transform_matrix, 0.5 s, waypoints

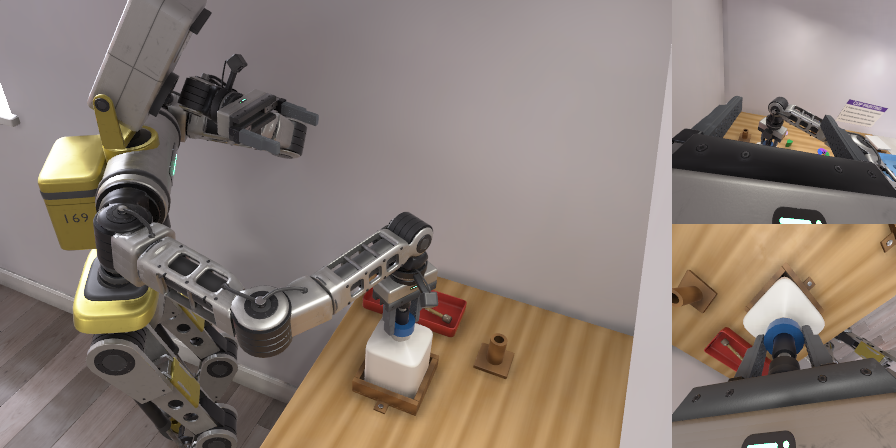R 523 -275 170, 0 0 -100, -89 -46 0, 49. L 342 -126 502, 79 -60 -7, -60 -80 3, 110. Base. Camera 305 -1057 1020, 9 79 -61, 99 -12 0
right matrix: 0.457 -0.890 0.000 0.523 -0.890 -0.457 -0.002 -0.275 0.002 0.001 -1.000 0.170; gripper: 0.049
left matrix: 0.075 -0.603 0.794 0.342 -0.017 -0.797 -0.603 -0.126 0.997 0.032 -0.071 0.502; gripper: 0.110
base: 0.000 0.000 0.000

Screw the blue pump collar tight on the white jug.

right matrix: 0.554 -0.833 0.002 0.523 -0.833 -0.554 -0.002 -0.275 0.002 0.000 -1.000 0.171; gripper: 0.064
